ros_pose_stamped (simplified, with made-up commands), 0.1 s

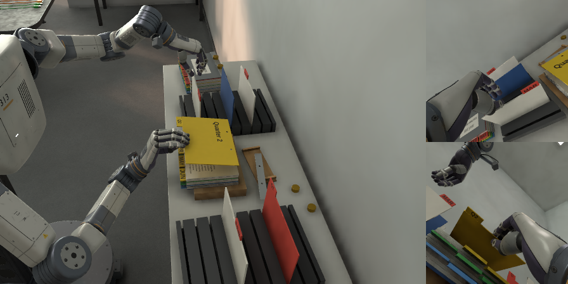R 538 64 132, 98 19 5, -8 16 98, 0, tips 16 41 123, 21 53 125, 4 51 124, -12 49 121, -27 50 110. L 551 327 201, 17 3 -98, -97 -19 -18, 10, tips 15 -35 125, 21 -59 126, 4 -60 125, -12 -60 121, -27 -62 109. Base. Camera 644 -739 818, -2 76 -65, 100 3 0
right_pose: {position: {x: 0.5383, y: 0.0635, z: 0.1321}, orientation: {x: 0.391, y: 0.569, z: 0.518, w: 0.506}}
right_gripper: {position: 0.0000}
right_thumb: {thumb_x: 0.0160, thumb_y: 0.0413, thumb_z: 0.1232}
right_index: {index_x: 0.0211, index_y: 0.0531, index_z: 0.1253}
right_middle: {middle_x: 0.0042, middle_y: 0.0512, middle_z: 0.1241}
right_ring: {ring_x: -0.0121, ring_y: 0.0493, ring_z: 0.1210}
right_little: {little_x: -0.0272, little_y: 0.0504, little_z: 0.1095}
left_pose: {position: {x: 0.5511, y: 0.3270, z: 0.2008}, orientation: {x: -0.769, y: 0.633, z: -0.057, w: 0.069}}
left_gripper: {position: 0.0097}
left_thumb: {thumb_x: 0.0149, thumb_y: -0.0345, thumb_z: 0.1246}
left_index: {index_x: 0.0207, index_y: -0.0589, index_z: 0.1257}
left_middle: {middle_x: 0.0039, middle_y: -0.0596, middle_z: 0.1252}
left_ring: {ring_x: -0.0124, ring_y: -0.0603, ring_z: 0.1211}
left_little: {little_x: -0.0272, little_y: -0.0620, little_z: 0.1094}
base: {forward: 0.0000, left: 0.0000, turn_left: 0.000}

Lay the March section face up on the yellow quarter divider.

right_pose: {position: {x: 0.5383, y: 0.0635, z: 0.1263}, orientation: {x: 0.391, y: 0.569, z: 0.517, w: 0.506}}
right_thumb: {thumb_x: 0.0180, thumb_y: 0.0745, thumb_z: 0.1041}
right_index: {index_x: 0.0192, index_y: 0.0302, index_z: 0.1129}
right_middle: {middle_x: 0.0047, middle_y: 0.0436, middle_z: 0.1201}
right_ring: {ring_x: -0.0117, ring_y: 0.0458, ring_z: 0.1193}
right_little: {little_x: -0.0279, little_y: 0.0509, little_z: 0.1094}
left_pose: {position: {x: 0.5511, y: 0.3270, z: 0.1855}, orientation: {x: -0.769, y: 0.633, z: -0.057, w: 0.069}}
left_gripper: {position: 0.0092}
left_thumb: {thumb_x: 0.0150, thumb_y: -0.0345, thumb_z: 0.1247}
left_index: {index_x: 0.0206, index_y: -0.0582, index_z: 0.1251}
left_middle: {middle_x: 0.0039, middle_y: -0.0597, middle_z: 0.1252}
left_little: {little_x: -0.0270, little_y: -0.0623, little_z: 0.1090}
base: {forward: -0.0002, left: -0.0001, turn_left: 0.000}
